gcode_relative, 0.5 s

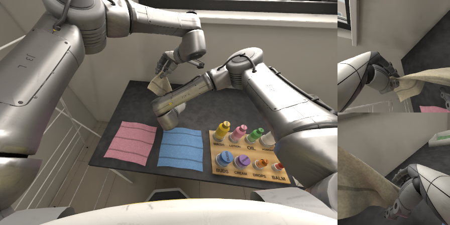R 641 -62 146, 78 30 -55, 36 -93 0, 78, tips 11 4 134, 25 99 135, 6 99 135, -11 100 131. L 669 -8 311, -9 57 -82, -99 -16 0, 2, tips 18 -45 133, 26 -62 136, 6 -63 136, -11 -56 132. Base. Head -4 52. Camera 133 -6 693, 61 -4 -79, -7 -100 0

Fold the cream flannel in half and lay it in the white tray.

T1 G91 G1 X5.9 Y1.3 Z-1.8 A0.0 B0.0 C0.0 S79.2
T2 G91 G1 X0.0 Y0.0 Z0.0 A0.0 B0.0 C0.0 S0.0
